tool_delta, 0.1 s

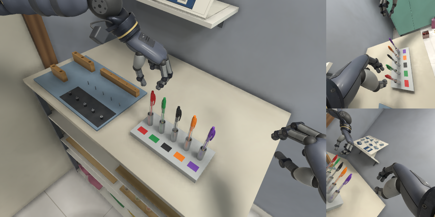R 258 312 209, -5 68 73, -5 -73 68, 22, tips 15 28 125, 23 66 125, 7 66 126, -10 40 66, -21 39 60. L -4 344 421, 3 100 0, -99 3 13, 27, tips 16 -25 124, 23 -67 125, 6 -67 124, -10 -40 66, -22 -40 59. Base. Camera 553, 6 72 69, 100 -8 0

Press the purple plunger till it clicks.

R500500500500500500499t500500500m500500500r500500500l500500500 L497499505497500505495t499500500i500499501m500499501r500500501l500501500 B500500500
